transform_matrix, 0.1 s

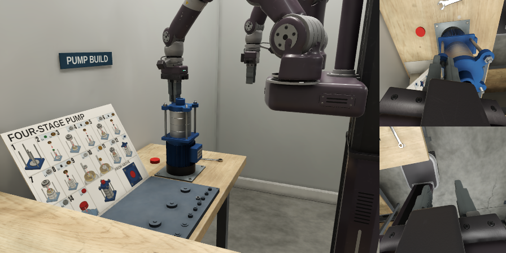R 287 -295 1043, 1 0 -100, 6 -100 0, 44. L 498 12 994, -1 -1 -100, -97 24 0, 12. Base. Camera -24 996 1180, 41 -88 -26, -91 -42 0
right matrix: 0.998 0.058 0.010 0.287 0.058 -0.998 0.003 -0.295 0.010 -0.002 -1.000 1.043; gripper: 0.044
left matrix: -0.235 -0.972 -0.006 0.498 -0.972 0.235 -0.011 0.012 0.012 0.004 -1.000 0.994; gripper: 0.012
base: 0.000 0.000 0.000

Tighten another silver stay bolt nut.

right matrix: 0.998 0.058 0.010 0.288 0.058 -0.998 0.001 -0.295 0.010 -0.001 -1.000 1.043
left matrix: -0.235 -0.972 -0.007 0.498 -0.972 0.235 -0.009 0.013 0.011 0.005 -1.000 0.994; gripper: 0.026
